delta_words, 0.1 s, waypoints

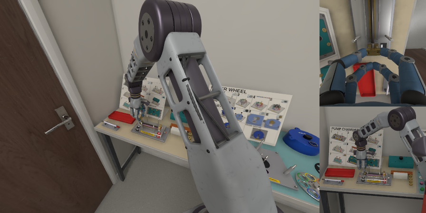R -141 446 566, 0 100 0, -37 0 -93, 24, tips 18 -18 145, 18 21 146, -18 4 145, -18 -5 145. Base. Head -18 33. Camera 541, 0 54 84, 100 0 0

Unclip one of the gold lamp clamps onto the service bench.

R right 5 up 25 near 3 tipaway 0 close 15t500537477i500448463m500454456r500546457 B500500500 E501500
